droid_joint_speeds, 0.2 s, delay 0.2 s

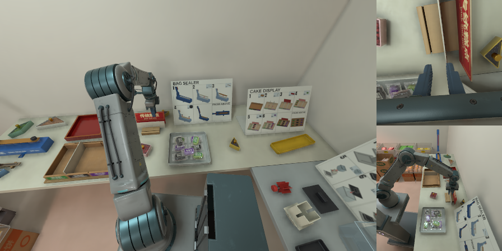R joints 66 40 -18 83 13 59 -93, 187 -571 154, -1 1 -100, 11 -99 -1, 22. Torso joints 530. Base. Head -86 46. Camera -71 69 723, 5 -70 -72, -100 -7 0

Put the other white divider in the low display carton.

[0.02, 0.05, 0.01, 0.02, 0.01, -0.06, -0.02, 0.80, 0.000, 0.000, 0.000, 0.00, 0.00, 0.00]
